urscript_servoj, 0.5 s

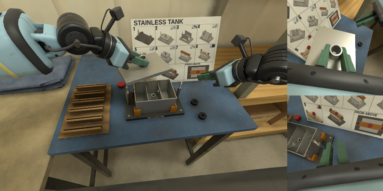R joints 119 74 -96 127 -113 46 32, 520 -262 150, 63 37 -68, 50 -87 0, 13. L joints 119 32 -89 103 -88 38 3, 543 -36 218, 29 -76 -58, -93 -36 0, 26. Torso joints 427. Base. Head -5 50. Camera 180 -7 466, 64 -6 -77, -9 -100 0
servoj([2.0762, 1.2928, -1.6689, 2.2107, -1.9658, 0.8012, 0.5603]) # right
rq_move(226) # right
servoj([2.0813, 0.5590, -1.5501, 1.7962, -1.5305, 0.6656, 0.0562]) # left
rq_move(196) # left
set_torso([0.427])
set_base([0.000, 0.000, 0.0000])
set_head([-0.0887, 0.8720])

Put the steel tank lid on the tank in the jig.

servoj([2.0759, 1.2925, -1.6690, 2.2115, -1.9668, 0.8015, 0.5616]) # right
servoj([1.9085, 0.4365, -1.4406, 1.6315, -1.2475, 0.7776, -0.4855]) # left
rq_move(255) # left
set_base([0.000, 0.000, -0.0001])
